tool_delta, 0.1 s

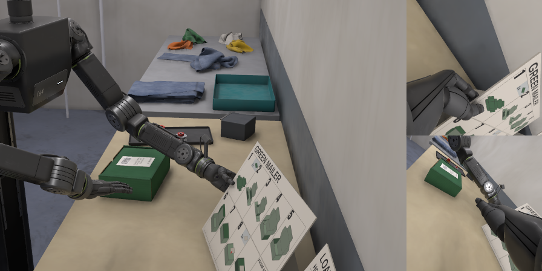R -243 645 1158, 13 97 19, 55 -23 80, 25, tips 46 87 63, 22 121 81, 4 129 85, -15 121 82, -34 104 71. L 97 639 1306, 24 -12 -96, -86 -49 -16, 1, tips 13 -30 105, 17 -43 106, 3 -43 106, -10 -43 102, -24 -43 92. Base. Camera 787, 1 36 93, 100 -2 0

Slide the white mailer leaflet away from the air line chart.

R500500500500500500501i500501499m500500500 L501500499501500500499t501487495i499508497m501503498r500504500l500503499 B500500500
